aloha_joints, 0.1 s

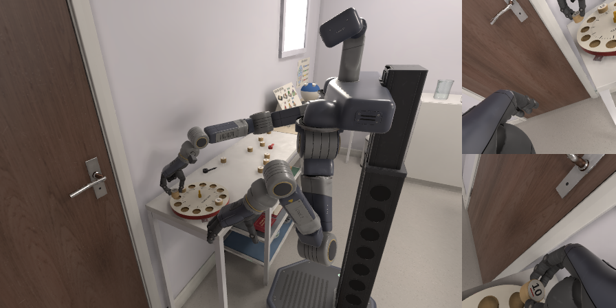R joints -29 80 -71 26 55 -54 23, 596 246 891, 0 0 -100, 82 57 0, 23, tips 16 26 124, 24 65 126, 6 64 125, -10 43 56, -22 42 51. L joints 107 24 -35 131 51 -115 -22, 251 424 931, 0 0 -100, -98 -20 0, 96, tips 15 12 123, 21 -106 124, 4 -106 125, -13 -107 122, -28 -104 102. Torso joints 535. Base. Camera 16 901 1430, 40 -81 -42, -90 -43 -4
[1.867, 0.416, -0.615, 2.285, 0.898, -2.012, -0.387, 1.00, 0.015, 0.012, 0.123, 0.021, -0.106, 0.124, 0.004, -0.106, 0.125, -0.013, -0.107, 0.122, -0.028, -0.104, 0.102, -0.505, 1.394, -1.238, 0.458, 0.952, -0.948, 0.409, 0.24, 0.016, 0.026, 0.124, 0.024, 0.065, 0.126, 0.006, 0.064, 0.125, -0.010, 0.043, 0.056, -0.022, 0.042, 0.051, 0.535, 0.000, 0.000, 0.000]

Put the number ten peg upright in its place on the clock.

[1.867, 0.417, -0.615, 2.283, 0.898, -2.011, -0.387, 1.00, 0.015, 0.012, 0.123, 0.021, -0.106, 0.124, 0.004, -0.106, 0.125, -0.013, -0.107, 0.122, -0.028, -0.104, 0.102, -0.503, 1.378, -1.238, 0.458, 0.944, -0.933, 0.411, 0.09, 0.019, 0.060, 0.111, 0.021, 0.044, 0.118, 0.006, 0.051, 0.119, -0.010, 0.043, 0.055, -0.021, 0.041, 0.051, 0.535, 0.000, 0.000, 0.000]
